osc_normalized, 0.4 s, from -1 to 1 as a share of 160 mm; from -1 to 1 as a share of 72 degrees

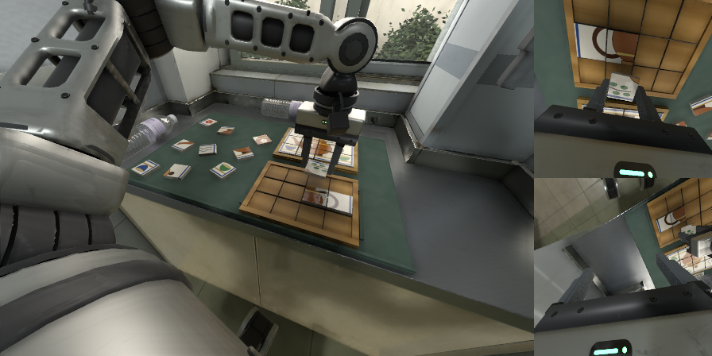R 399 -99 261, 0 0 -100, 0 100 0, 110. L 427 130 61, 0 1 -100, -16 99 1, 46. Base. Head 34 42. Camera 109 47 300, 61 42 -67, 56 -83 0

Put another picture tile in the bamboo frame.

[0.000, 0.000, 0.000, 0.000, 0.000, 0.000, -1.00, -0.030, -0.060, -0.073, -0.001, -0.005, 0.045, 0.27, 0.000, 0.000, 0.000, 0.000, 0.000]
